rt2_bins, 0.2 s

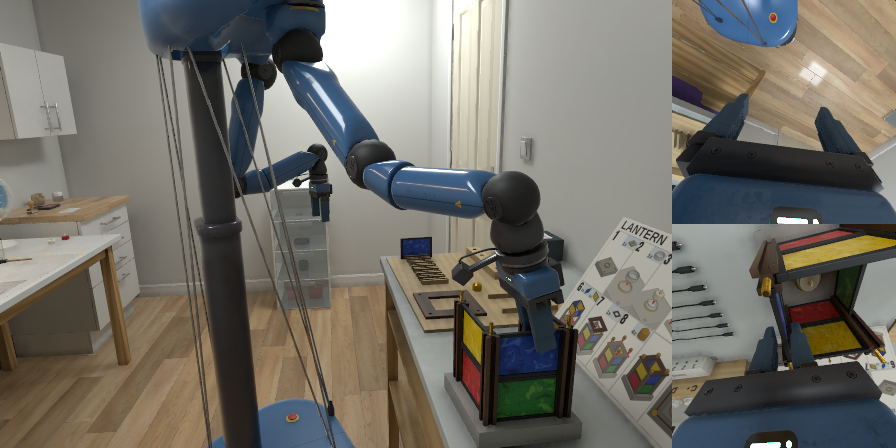R 246 -814 171, 25 -6 -97, 28 96 2, 22. L 271 244 148, 0 0 -100, 0 100 0, 94. Base. Camera -248 -1283 512, 34 91 -24, 93 -36 -5

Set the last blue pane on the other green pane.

0 128 128 133 128 128 128 196 128 128 128 128 128 128 0 128 128 128
